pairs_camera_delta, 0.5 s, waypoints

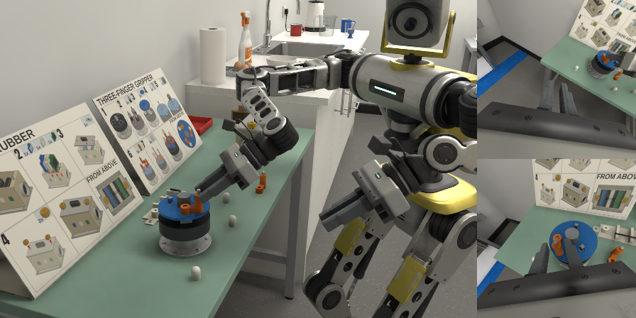R -76 72 995, -80 60 5, -23 -39 89, 30. L 152 103 781, -82 54 19, -5 -39 92, 13. Base. Camera 603, 1 -92 -39

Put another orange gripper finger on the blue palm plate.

R: position x=+17 y=-54 z=+38 rotation rx=-0.4 ry=+7.2 rz=+3.6 grip=+14 | L: position x=+0 y=+0 z=+0 | base forward=+0 left=+0 turn_left=+0.0
